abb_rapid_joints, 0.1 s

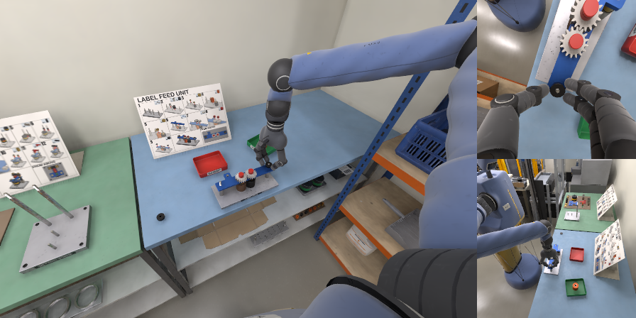R joints 112 55 -119 123 -75 5 130, 626 -330 108, 0 0 -100, 91 42 0, 26, tips 0 -25 176, 15 24 178, -15 24 178. Torso joints 704. Base. Camera 134 -33 673, 68 -22 -70, -32 -95 0
MoveAbsJ [112.5,54.9,-118.6,122.9,-74.9,5.3,130.4], vmax, fine, tool0;
g_MoveTo 25.9;
Set_thumb [0.0,-24.6,176.5];
Set_index [15.2,23.9,178.2];
Set_middle [-15.2,23.6,178.1];
Set_torso [703.8];
Set_base [0.0,0.0,0.0];

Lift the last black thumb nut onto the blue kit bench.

MoveAbsJ [114.0,54.5,-121.0,122.9,-73.3,5.4,130.5], vmax, fine, tool0;
g_MoveTo 18.8;
Set_thumb [0.0,-21.7,176.5];
Set_index [15.2,20.9,178.2];
Set_middle [-15.2,20.6,178.1];
Set_torso [705.0];
